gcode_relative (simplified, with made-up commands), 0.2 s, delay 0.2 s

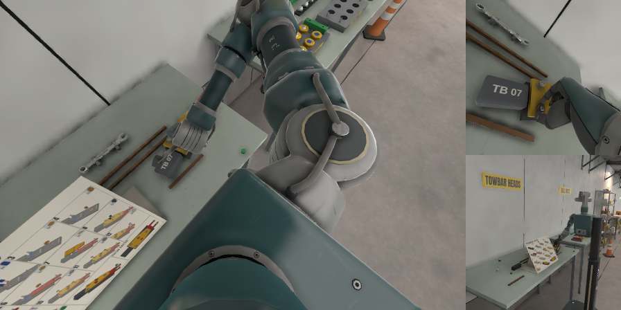R 403 -119 65, -1 -1 -100, 100 -9 0, 11, tips 15 29 124, 15 65 125, 6 44 74, -10 40 66, -22 39 60. Base. Head -49 69. Camera 90 -45 640, 23 -27 -93, -76 -65 0

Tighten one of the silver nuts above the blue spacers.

G91 G1 X-0.1 Y-0.4 Z-0.1 A0.1 B0.0 C-12.6 S5.8
M100 (thumb) 0.1 -1.1 0.1
M100 (index) 0.6 -1.4 0.0
